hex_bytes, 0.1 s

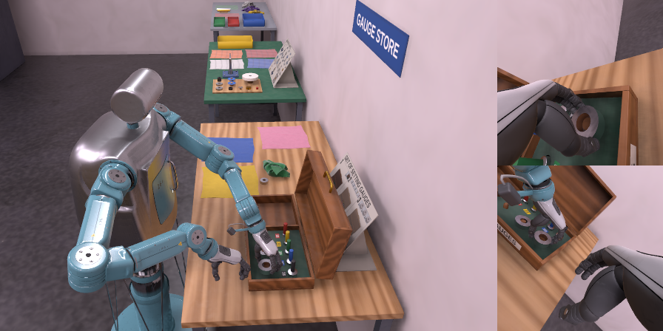R -56 974 895, 0 100 0, 99 0 15, 61, tips 15 9 125, 24 85 126, 7 85 126. L 69 1088 1050, 1 100 0, -74 0 67, 50, tips 15 -13 124, 24 -79 125, 7 -78 125. Base. Camera 1143, 0 53 84, 100 0 0

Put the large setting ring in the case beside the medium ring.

8008008008008008005E78008008008008008008008008007FF7FE81B800800800A20800800800800800800800800800800800800
